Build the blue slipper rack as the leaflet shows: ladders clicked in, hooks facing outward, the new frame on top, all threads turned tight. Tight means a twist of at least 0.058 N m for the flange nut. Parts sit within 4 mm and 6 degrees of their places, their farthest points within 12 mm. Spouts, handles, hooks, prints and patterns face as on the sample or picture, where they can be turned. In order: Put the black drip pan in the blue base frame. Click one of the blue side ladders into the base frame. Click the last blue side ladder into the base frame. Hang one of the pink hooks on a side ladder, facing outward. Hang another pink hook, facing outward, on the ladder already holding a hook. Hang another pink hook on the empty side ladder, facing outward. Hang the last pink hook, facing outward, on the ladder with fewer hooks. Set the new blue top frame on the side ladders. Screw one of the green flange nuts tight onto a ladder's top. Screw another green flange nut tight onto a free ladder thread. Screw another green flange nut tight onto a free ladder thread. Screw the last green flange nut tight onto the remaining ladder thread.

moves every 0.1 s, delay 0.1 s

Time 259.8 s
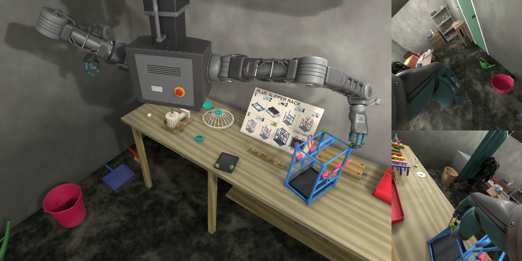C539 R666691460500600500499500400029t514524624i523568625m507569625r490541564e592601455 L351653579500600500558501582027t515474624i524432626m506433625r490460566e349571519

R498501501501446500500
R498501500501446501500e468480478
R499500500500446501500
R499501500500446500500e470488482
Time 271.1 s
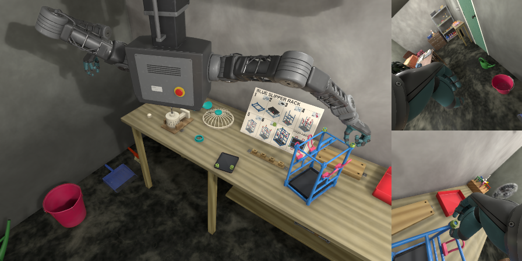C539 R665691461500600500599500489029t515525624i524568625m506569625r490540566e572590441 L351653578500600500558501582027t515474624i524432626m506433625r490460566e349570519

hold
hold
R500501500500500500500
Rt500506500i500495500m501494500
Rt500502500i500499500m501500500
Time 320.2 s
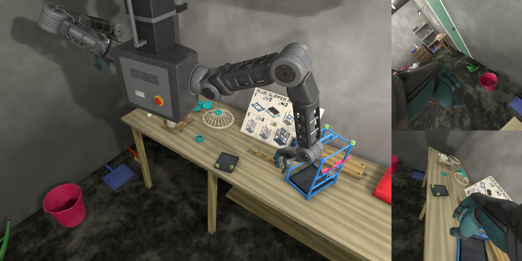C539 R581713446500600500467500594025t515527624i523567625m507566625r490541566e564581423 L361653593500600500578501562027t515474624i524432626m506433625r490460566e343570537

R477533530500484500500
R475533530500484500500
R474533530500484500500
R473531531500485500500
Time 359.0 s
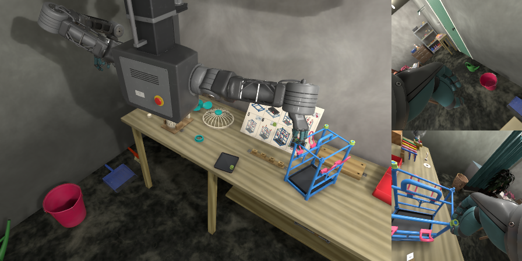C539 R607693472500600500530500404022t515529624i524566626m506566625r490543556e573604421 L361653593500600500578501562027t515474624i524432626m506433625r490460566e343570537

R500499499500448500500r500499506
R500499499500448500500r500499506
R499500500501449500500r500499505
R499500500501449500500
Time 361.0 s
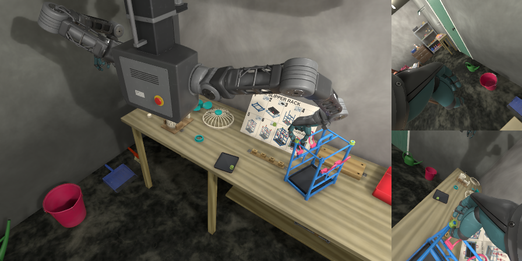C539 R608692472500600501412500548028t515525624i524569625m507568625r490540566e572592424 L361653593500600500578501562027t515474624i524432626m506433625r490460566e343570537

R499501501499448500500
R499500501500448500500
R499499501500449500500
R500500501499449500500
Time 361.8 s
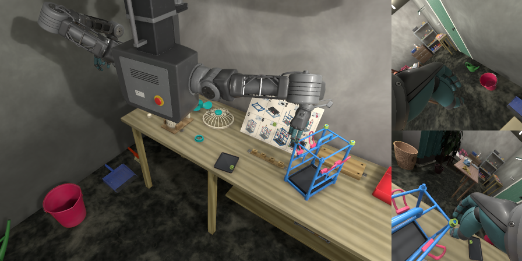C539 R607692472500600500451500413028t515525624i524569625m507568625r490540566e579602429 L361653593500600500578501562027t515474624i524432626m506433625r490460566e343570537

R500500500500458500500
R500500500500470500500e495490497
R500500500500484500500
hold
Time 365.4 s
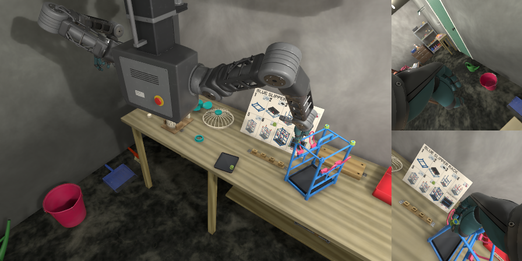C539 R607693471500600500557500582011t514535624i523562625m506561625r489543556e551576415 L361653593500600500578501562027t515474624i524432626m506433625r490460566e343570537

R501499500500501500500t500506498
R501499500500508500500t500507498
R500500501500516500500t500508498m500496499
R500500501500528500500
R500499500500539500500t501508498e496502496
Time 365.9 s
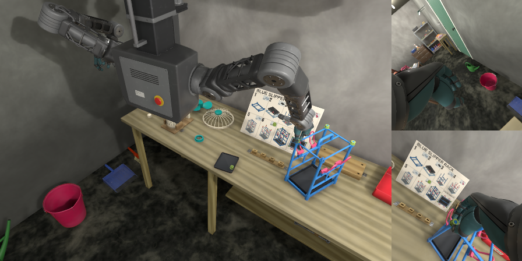C539 R608693471500600501571500571011t514535624i523562625m507561625r489543556e550576414 L361653593500600500578501562027t515474624i524432626m506433625r490460566e343570537

R499499500500544500500t501509497i499495499
R500499501499543500500t501510497m499495498
R500500500499540500500t502511496i499494498
R500499500499537499500t502512496i499493498m500494497
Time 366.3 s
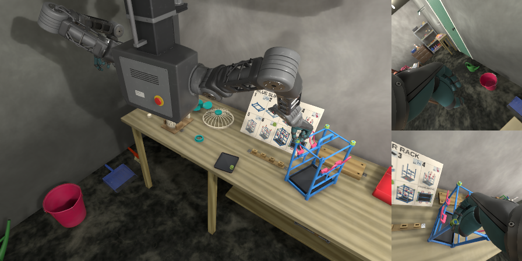C539 R607693472499600500599501515011t514535624i523562625m506561625r489543556e552580413 L361653593500600500578501562027t515474624i524432626m506433625r490460566e343570537

R500499500499530499500m500494498
R500499500499521500500
R501499500500511500500t502510497i499494498
Rt502508498i499495498m500495498
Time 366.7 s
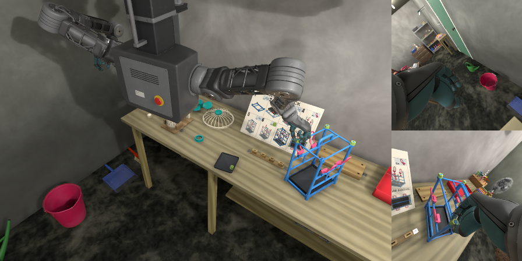C539 R607693472500600500597500475011t514535624i523561625m506561625r489543556e557585413 L361653593500600500578501562027t515474624i524432626m506433625r490460566e343570537

hold
hold
R500500499499507500500
R500500499500516500500
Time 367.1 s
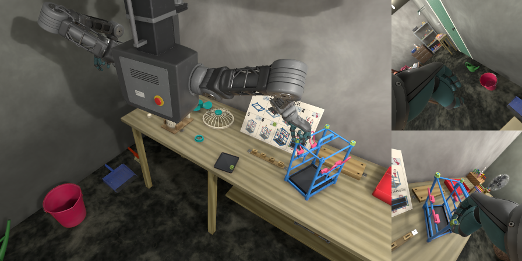C539 R607693471500600500596500473011t514534624i523561625m507561625r489543556e558586413 L361653593500600500578501562027t515474624i524432626m506433625r490460566e343570537

R501500501500521500500
R501499501500522500500
R500500500500521500500t503510497
R500500500500518500500
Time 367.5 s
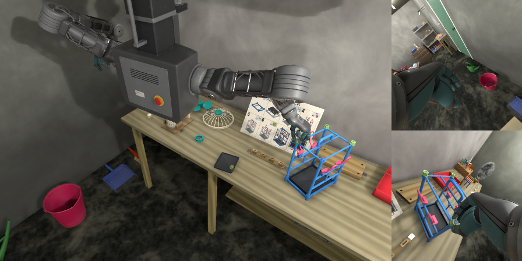C539 R607693472500600501584500445012t513534624i523561624m507561626r489543556e564593415 L361653593500600500578501562027t515474624i524432626m506433625r490460566e343570537

R500500500499511500500
Rt505511497m499493497
Rt504509497i500497499m499493497
Rt503510497
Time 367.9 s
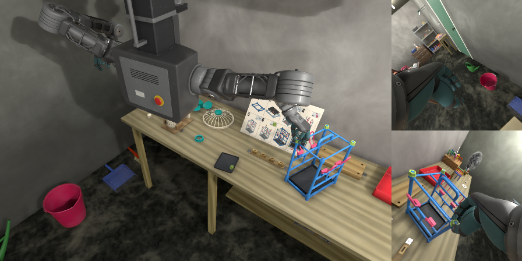C539 R607693472500600500576500435011t515535624i523560624m506561626r489543556e566595416 L361653593500600500578501562027t515474624i524432626m506433625r490460566e343570537

Rt503511497i499496499
Rt503512496m500492496
R500499500500501500500t503513496
R500499500500508500500
R500500500500515500500m499491497
R500500501500518500500
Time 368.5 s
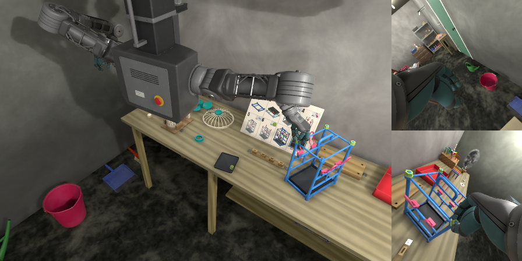C539 R607693471500600500568500427010t514535624i523560624m507562625r489543556e567597417 L361653593500600500578501562027t515474624i524432626m506433625r490460566e343570537

R500500501500517500500
R500500500500511500500
hold
hold
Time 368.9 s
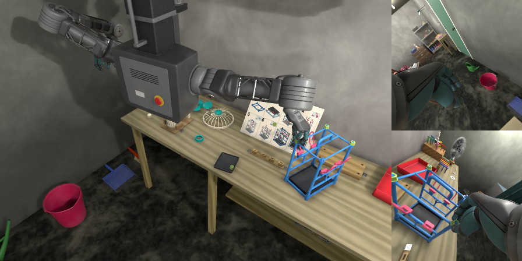C539 R607693472500600500555500416010t514535624i523559624m506562626r489543556e570600418 L361653593500600500578501562027t515474624i524432626m506433625r490460566e343570537

hold
hold
hold
R499500499m499490495
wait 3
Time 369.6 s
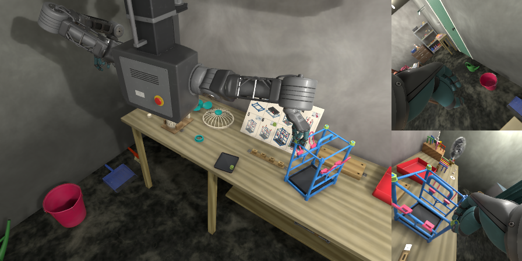C539 R607693472500600500555500417010t514535624i523559624m506562625r489543556e570600418 L361653593500600500578501562027t515474624i524432626m506433625r490460566e343570537

R501500500500509500500
R501500500500515500500t505514496i499496499m500489496
R501500501500507500500
R501501500500493500500
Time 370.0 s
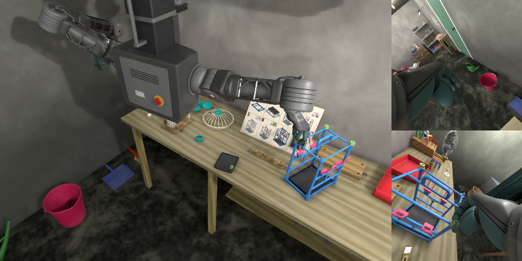C539 R607693472500600500545500411010t513535624i523558624m506562626r489543556e571602419 L361653593500600500578501562027t515474624i524432626m506433625r490460566e343570537

R500501499500479500500
R499500499500472500500
R499500500500480500500
hold
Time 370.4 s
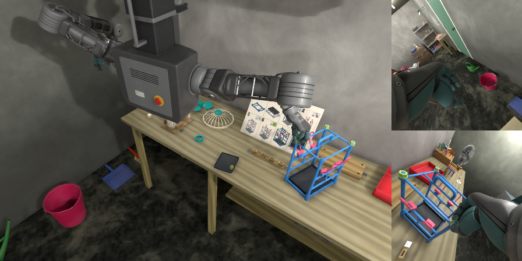C539 R607693471500600500570500429010t517535624i523559625m506560625r489543556e567596417 L361654593500600500578501562027t515474624i524432626m506433625r490460566e343570537

hold
Rt501512496i500497499m500493496
R500500500500500500500t500507498i500499500m500495498
R500500500500498500500t500502499m500498499
R501500500500495500500t500499500i500501500m500501500
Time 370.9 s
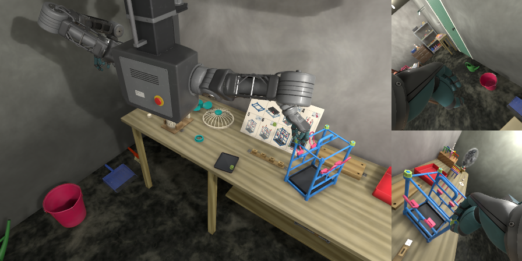C539 R607693471500600500571500430010t517535624i523560625m506561625r489543556e567596416 L361653593500600500578501562027t515474624i524432626m506433625r490460566e343570537

R501499500500491500500t500497500i500503500m500503500
R500498500500488500500t500496500i500505500m500505500
R500499500500491500500t499492500i500506500m500506500r500498504
Rt499494500m500504500r501497506
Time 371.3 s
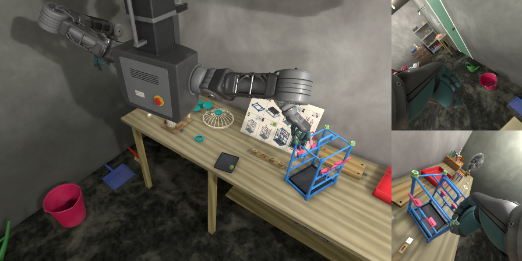C539 R607692471500600500580500440018t517531625i523564625m506565625r489543556e564592416 L361653593500600500578501562027t515474624i524432626m506433625r490460566e343570537

R500500500t499497500r501498507
Rr500500506
Rt499507500i500496501m500495500r500500504
Rt499506500i500491501
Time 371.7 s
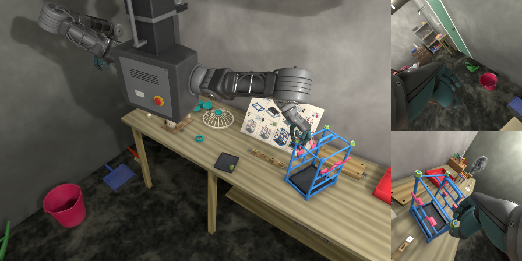C539 R607692471500600500581500441026t515526625i523567625m506567625r490540565e564592415 L361653593500600500578501562027t515474624i524432626m506433625r490460566e343570537

R500501500500501500500t500506500i500495500m500495500
R499501501500502500500t500505500i500494500m500495500
R499501501500503500500t500501500i500498500m500497500
R500500500500503500500t500504499i500496499m500498499
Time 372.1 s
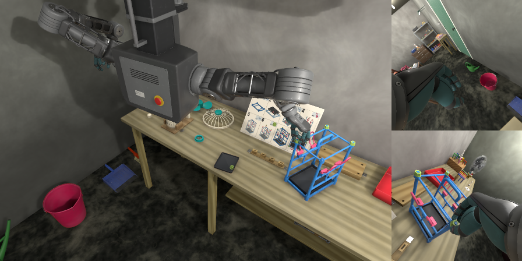C539 R607693472500600500580500440013t515533625i524560626m506562626r490540566e565593416 L361653593500600500578501562027t515474624i524432626m506433625r490460566e343570537

R500501500500505500500t501508497i499494498m500497498r500500497
R499501501500512500500t501510497m500496498
R500500501500519500500t501511497i499494498m500495498r500500497
R500500500500521500500t501509497i499494498m499494498r500500497
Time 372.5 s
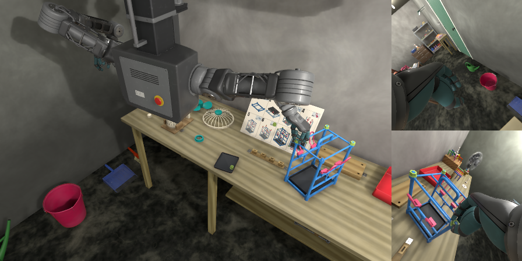C539 R607693472500600500571500429010t515534624i523558626m507561625r490540563e568597417 L361653593500600500578501562027t515474624i524432626m506433625r490460566e343570537

R500500500500521500500
R500500500500527500500t503509497r500500497
R500500501500532500500
R500500501500529500500t504511497i500497499m500492497r500501497
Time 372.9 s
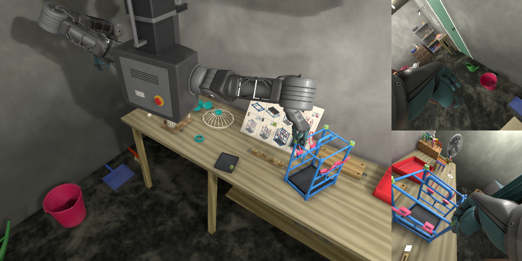C539 R607693472500600500540500408009t513534624i523555625m506562626r490540560e573604420 L361653593500600500578501562027t515474624i524432626m506433625r490460566e343570537

R500500500499521500500t505512496m500491496
R500500500499511500500t506514496i499497499m500490496r500501498
R500500500500504500500t507514496r500501499
Rr500501499
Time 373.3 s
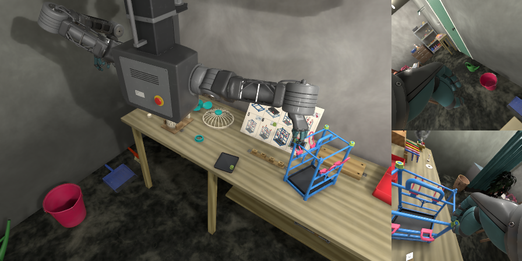C539 R607693472500600500515500401009t512535624i524554625m506562626r490541557e575607422 L361653593500600500578501562027t515474624i524432626m506433625r490460566e343570537

Rt508514496m499489495r500501499
Rr500501499
hold
Rt507510497m500492497
R500499499500498500500t502503499i500499500m500497499
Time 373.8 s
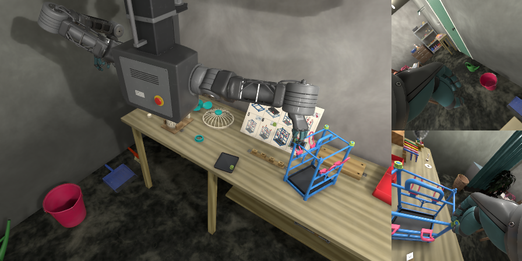C539 R607693472500600500514500401008t512535624i524555625m506562626r490543556e575607422 L361653593500600500578501562027t515474624i524432626m506433625r490460566e343570537

R500499499500496500500t500499500i500501500m500501500
R500499500500491500500t500497500i500503500m500503500
R500498500500487500500t500495500i500506500m500505500
R500498500500491500500t502493500i501512500m500507499r500498505
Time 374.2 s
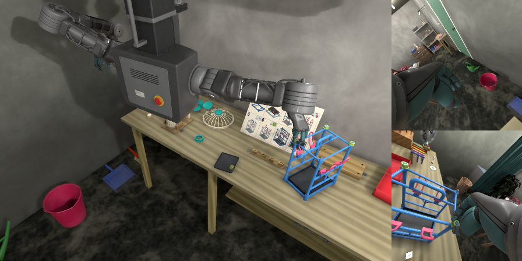C539 R607692472500600500527500404015t511531624i524558625m506566626r490543556e573605421 L361653593500600500578501562027t515474624i524432626m506433625r490460566e343570537

Rt503495500i500511500m500503499r500499505
Ri500506500m501500499r500499506
Rm501498500r500499505
R500500500500498500500i500501500m501500500r500499505
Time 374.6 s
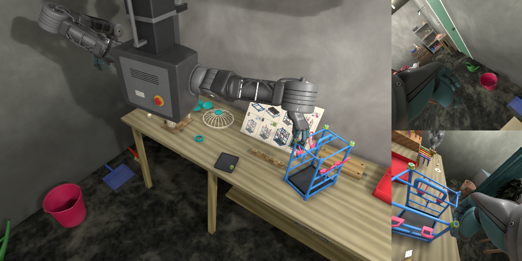C539 R607692472500600500529500404026t514527624i524568625m506568625r490541563e573604420 L361653593500600500578501562027t515474624i524432626m506433625r490460566e343570537

R500499500500488500500t501505500i499499500m500499500
R500499499500479500500t501501500m500498500
R500499499500479500500t501503500e489489491
R500499500500482500500t500498500
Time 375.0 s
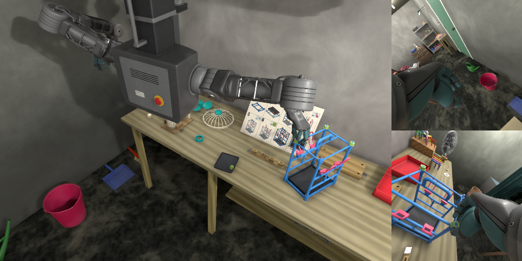C539 R607692472500600500551500414023t515529624i523567625m507567625r490540566e570601418 L361653593500600500578501562027t515474624i524432626m506433625r490460566e343570537

R500498500500480500500t500504499m500499499
R500498499500478500500t500498500m499500500
R499494500501485500500t500498501i501500501
R499489501501494500500m500501501
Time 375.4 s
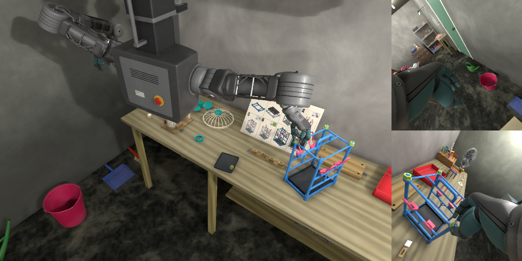C539 R607690472500600500573500431023t515529624i523567625m506566625r490540566e565595415 L361653593500600500578501562027t515474624i524432626m506433625r490460566e343570537

R498484506
R494483514
R486496525500499500500
R479513533500498500500
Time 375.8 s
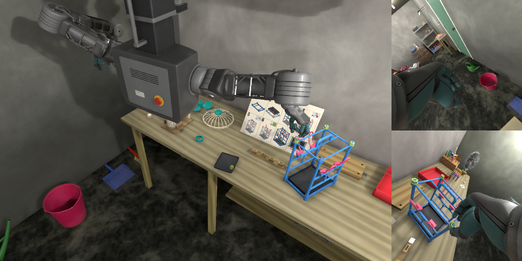C539 R604685477500600500574500433025t515527625i524567626m506567625r490540566e566596416 L361654593500600500578501562027t515474624i524432626m506433625r490460566e343570537

R474526533500497500500
R472533528500495500500
R470538521500494500500
R469540516500494500500
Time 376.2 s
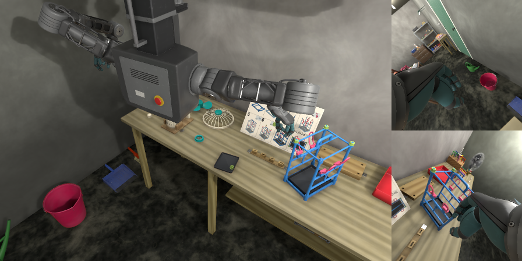C539 R591699489500600500578500438025t515527625i524567626m506567625r490540566e577610424 L361653593500600500578501562027t515474624i524432626m506433625r490460566e343570537

R468541512500494500500
R468541509500494500500
R467541507500494500500
R466540505500493500500
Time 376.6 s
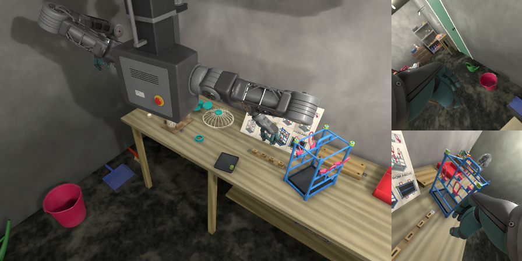C539 R577717493500600500584500445025t515527625i524567626m506567625r490540566e582627432 L361653593500600500578501562027t515474624i524432626m506433625r490460566e343570537

R465539504500493500500
R464538503500494500500
R461535503500494500500
R459532503500494500500
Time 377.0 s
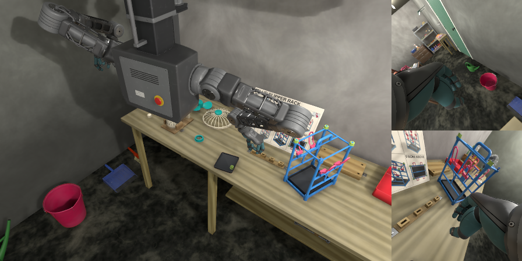C539 R561733494500600500589499454025t515527625i524567626m506567625r490540566e580645438 L361653593500600500578501562027t515474624i524432626m506433625r490460566e343570537

R456527503500495501500
R455523503500496500500e488538516
R462522503501497500500
R472521503
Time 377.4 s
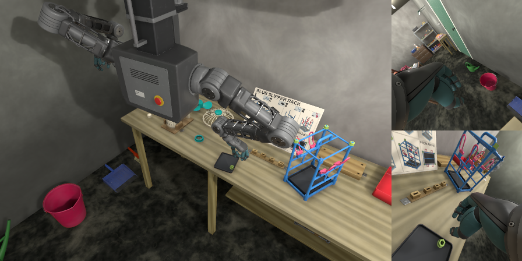C539 R543744494500600500592500460025t515527625i524567626m506567625r490540566e575662444 L361653593499600500578501562027t515474624i524432626m506433625r490460566e343570537

R484518501
R494513501
R499508500
R501504499
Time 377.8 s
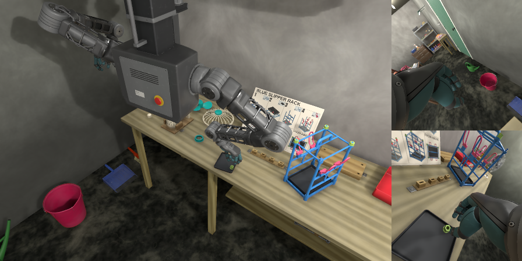C539 R539750494500600500591500460025t515527625i524567626m506567625r490540566e572667446 L361653593500600500578501562027t515474624i524432626m506433625r490460566e343570537

hold
hold
R500500500
hold
R500501500
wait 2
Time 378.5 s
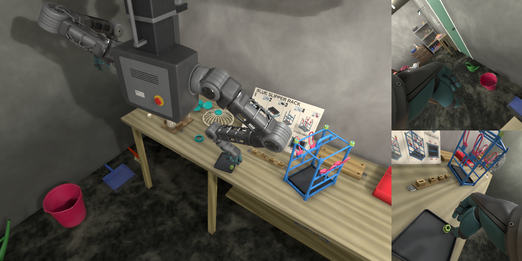C539 R539751494500600500592500460025t515527625i524567626m506567625r490540566e572667446 L361653593500600500578501562027t515474624i524432626m506433625r490460566e343570537

hold
R499504501
R499509502
R498512503
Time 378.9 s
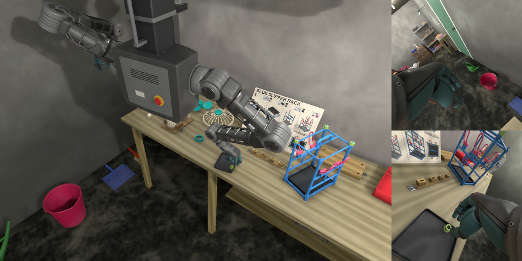C539 R539753495500600500591500460025t515527625i524567626m506567625r490540566e571668446 L361653593500600500578501562027t515474624i524432626m506433625r490460566e343570537

R498513502
R499511501
R499507501
R499505501
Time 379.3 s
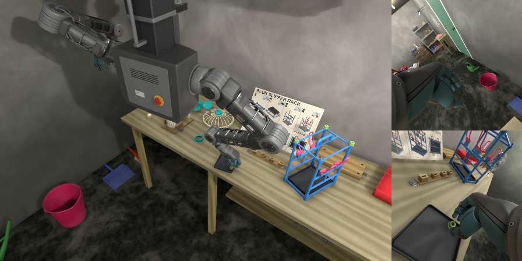C539 R538758495500600500591500460025t515527625i524567626m506567625r490540566e569671447 L361653593500600500578501562027t515474624i524432626m506433625r490460566e343570537

R498504501
R496503502
R495501503
R495500503
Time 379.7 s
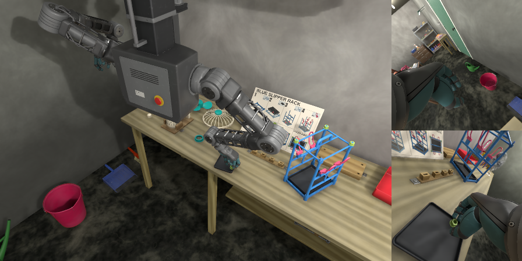C539 R536759496500600500591500460025t515527625i524567626m506567625r490540566e568672448 L361653593500600500578501562027t515474624i524432626m506433625r490460566e343570537

R495501502
R496503502
R496504502e500503506
R497504501
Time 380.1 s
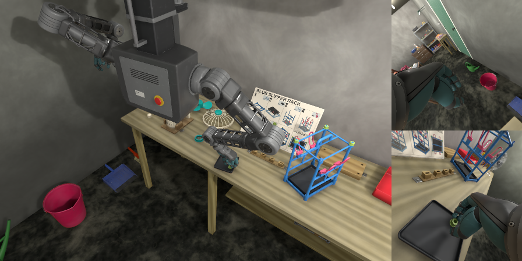C539 R534760497500600500592500460025t515527625i524567626m506567625r490540566e567674450 L361653593500600500578501562027t515474624i524432626m506433625r490460566e343570537

R499504501
hold
hold
hold
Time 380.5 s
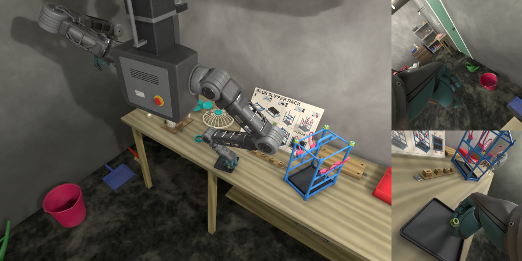C539 R534761497500600500591500460025t515527625i524567626m506567625r490540566e567675450 L361653593500600500578501562027t515474624i524432626m506433625r490460566e343570537

Rt500506500i500493500m500495500
hold
Rt500506500i500493500m500494500
Rt500502499i499497499m500499499
Rt500506498i499496498m500497498r500500499
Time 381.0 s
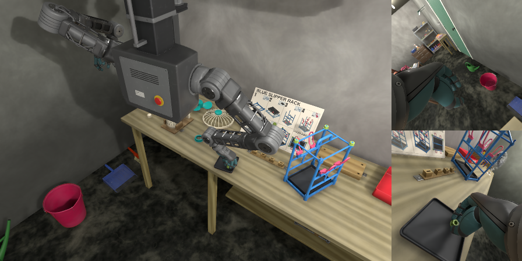C539 R534761497500600500591500460013t515532625i524560626m506562626r490540566e567675450 L361653593500600500578501562027t515474624i524432626m506433625r490460566e343570537

Rt501510497i499495498m500496498r500500497
Rt501511497m500495499
Ri499496499r500500497
Ri499495499m499494498r500500497
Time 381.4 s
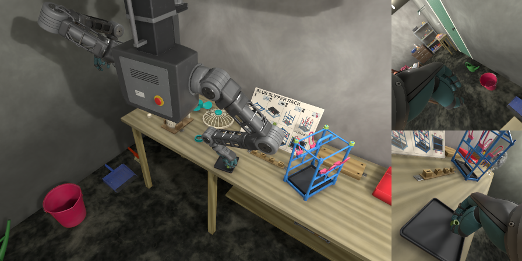C539 R534761497500600500591500460010t515535624i524558625m507561625r490540563e567675450 L361653593500600500578501562027t515474624i524432626m506433625r490460566e343570537

hold
Rt501510497r500500497
R500497500
R500492500r500501497
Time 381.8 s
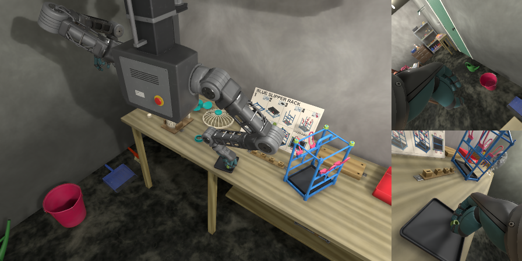C539 R534761497500600500591500460010t515534624i524558625m506561625r490541559e567674450 L361653593500600500578501562027t515474624i524432626m506433625r490460566e343570537

R504485498
R510479496
R520475491r500501499
R532475484
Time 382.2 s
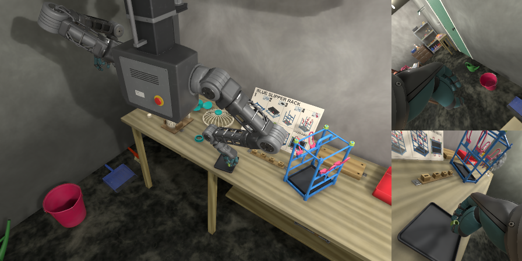C539 R537753496500600501591500460010t515535624i524558625m506561625r490542557e571668446 L361653593500600500578501562027t515474624i524432626m506433625r490460566e343570537

R540477479
R543478477499501500500
R543479476
R543479475500502500500
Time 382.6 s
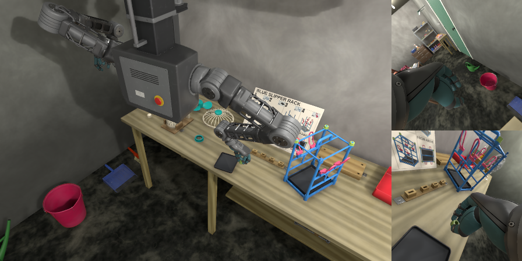C539 R554743488500600500591500459010t515535624i524558625m506561625r490542557e579647436 L361653593500600500578500562027t515474624i524432626m506433625r490460566e343570537

R543478474
R541476473500502500500
R538473472
R535470471500501500500
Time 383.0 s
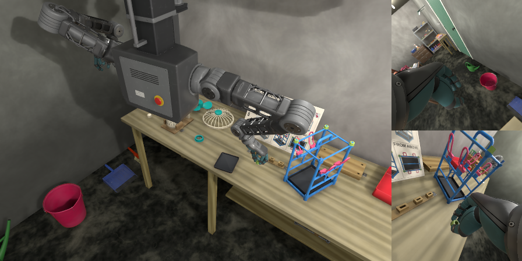C539 R573733477500600500590500457010t515535624i524558625m506561625r490542557e580622428 L361653593500600500578500562027t515474624i524432626m506433625r490460566e343570537

R533468471500502500500e484443485
R531466471e478445486
R527464471500502500500e475443490
R526462471
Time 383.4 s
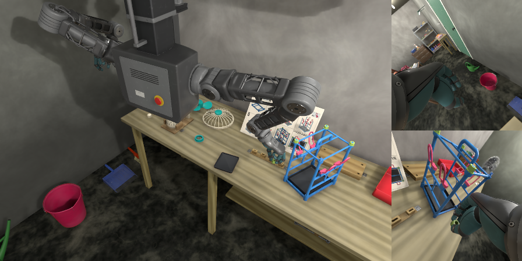C539 R587719465500600500589500455010t515535624i524558625m506561625r490542557e572596422 L361654593500600500578500562027t515474624i524432626m506433625r490460566e343570537

R526461471500502500500
R525461472
R526461473500502500500
R528462474
